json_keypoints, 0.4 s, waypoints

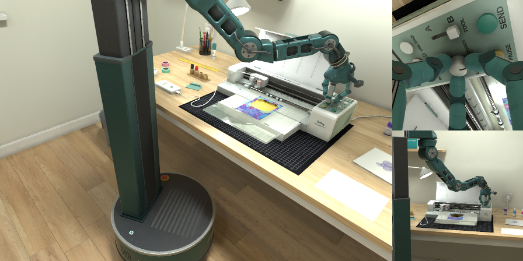R 638 203 137, 6 14 -99, -99 -14 -8, 17, tips 0 -16 152, 15 9 152, -14 8 152. Base. Camera 426 -870 626, -24 79 -56, 95 31 3
{"arm": {"points": [631.3, 186.5, 256.1, 656.9, 206.0, 139.0, 620.0, 200.9, 136.0], "thumb": [0.0, -16.4, 152.5], "index": [15.5, 8.9, 152.4], "middle": [-14.4, 8.3, 152.3]}, "base": [0.0, 0.0, 0.000]}

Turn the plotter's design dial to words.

{"arm": {"points": [625.2, 190.4, 256.3, 660.2, 197.1, 139.4, 616.2, 210.1, 136.0], "thumb": [0.0, -21.0, 152.0], "index": [18.7, 10.6, 151.7], "middle": [-18.3, 10.8, 152.0]}}
